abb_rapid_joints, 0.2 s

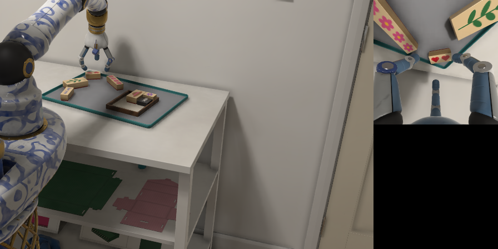R joints 6 67 21 50 -16 52 -70, 747 56 846, 23 12 -97, 18 97 16, 75, tips 0 -45 147, 40 23 146, -39 23 147. Torso joints 526. Base. Camera -1056 -677 1562, 88 18 -44, 23 -97 7
MoveAbsJ [6.1,66.6,21.0,50.1,-16.0,51.6,-70.0], vmax, fine, tool0;
g_MoveTo 75.1;
Set_thumb [0.0,-45.5,146.7];
Set_index [39.6,22.8,146.5];
Set_middle [-39.4,22.9,146.6];
Set_torso [526.0];
Set_base [0.0,0.0,0.0];

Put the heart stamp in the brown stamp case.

MoveAbsJ [5.5,69.2,23.4,46.7,-17.4,51.1,-78.6], vmax, fine, tool0;
g_MoveTo 75.8;
Set_thumb [0.0,-44.9,146.7];
Set_index [39.5,22.7,146.5];
Set_middle [-39.3,22.7,146.6];
Set_base [0.1,0.0,0.0];
